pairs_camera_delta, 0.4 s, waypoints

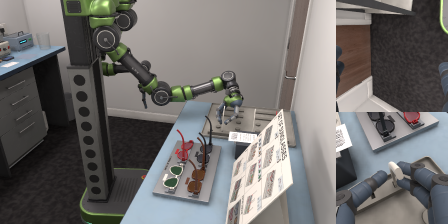R 257 40 1432, -46 82 -35, -79 -20 58, 11, tips 0 -15 145, 12 14 146, -12 13 147. L -88 -64 2007, 51 84 19, -80 38 47, 126, tips 0 75 145, 12 -74 147, -12 -74 147. Base. Camera 1652, -2 -90 -44

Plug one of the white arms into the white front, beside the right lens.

R: position x=+6 y=-6 z=+7 rotation rx=+0.0 ry=-0.2 rz=-0.3 grip=+2 thumb thumb_x=+0 thumb_y=-1 thumb_z=+0 index index_x=+0 index_y=+1 index_z=+0 middle middle_x=+0 middle_y=+1 middle_z=+0 | L: position x=+0 y=+0 z=+0 rotation rx=+0.1 ry=+0.0 rz=-0.1 | base forward=+0 left=+0 turn_left=-0.1
